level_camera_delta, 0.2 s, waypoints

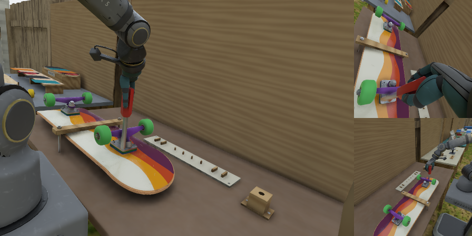R -127 143 585, 0 100 -1, -8 1 100, 23, tips 12 21 104, 18 56 105, 4 57 105. Base. Camera 377, 4 28 96, 99 -14 0

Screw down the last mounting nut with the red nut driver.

R501501501501569500485t502516495i499489497m500493498 B500500500
